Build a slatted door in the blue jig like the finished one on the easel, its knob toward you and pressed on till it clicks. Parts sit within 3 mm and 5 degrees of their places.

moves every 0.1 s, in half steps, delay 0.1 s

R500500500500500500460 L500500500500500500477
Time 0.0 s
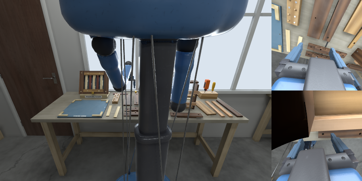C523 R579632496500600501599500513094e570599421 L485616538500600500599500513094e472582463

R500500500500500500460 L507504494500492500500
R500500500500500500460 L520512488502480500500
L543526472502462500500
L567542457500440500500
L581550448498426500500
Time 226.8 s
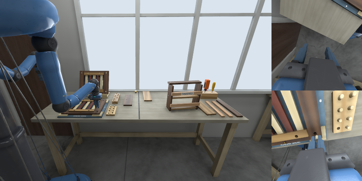C523 R414646490500600500600500501010e385598416 L270594542500600506524506403063e276563463

R500510500
hold
hold
hold
hold
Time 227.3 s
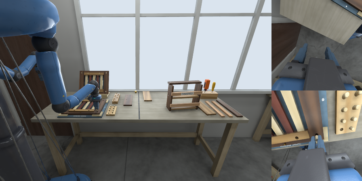C523 R413648490500600500600500501010e385598416 L271594542500600506524506403063e276563463

hold
hold
R500504502
R499508504
R498510502
R500510500
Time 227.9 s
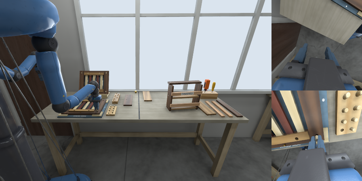C523 R413649491500600500600500501010e385598416 L271594542500600506524506403063e276563463

R500510500
R500510500
R500510500
R500510498
R500508498
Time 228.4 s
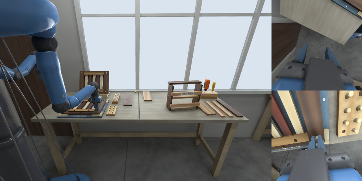C523 R413652491500600500600500501010e385598416 L271594542500600506524506403063e276563463

R500508500
R500510500
R500512500
hold
R500502502
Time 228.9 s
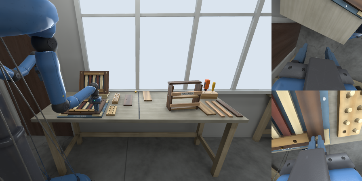C523 R413654491500600500600500501010e385598416 L270594541500600506524506403063e276563463

hold
hold
hold
hold
hold
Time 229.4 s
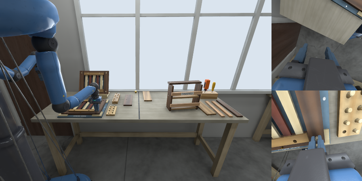C523 R413654491500600499600500501010e385598416 L271594542500600506524506403063e276563463

R500496502
R500490502
R500482500
R500476500
R500478500502500500500
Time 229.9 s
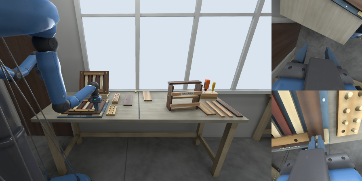C523 R413651491500600500600500501010e385598416 L271594542500600506524506403063e276563463

R500486500
hold
hold
hold
hold
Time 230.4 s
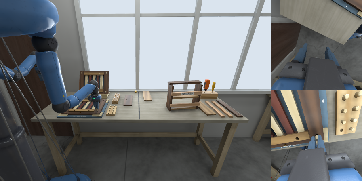C523 R413649491500600500600500501010e385598416 L271594542500600506524506403063e276563463

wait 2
R500504498
R500508498
R500510498
R502510500
R502510500
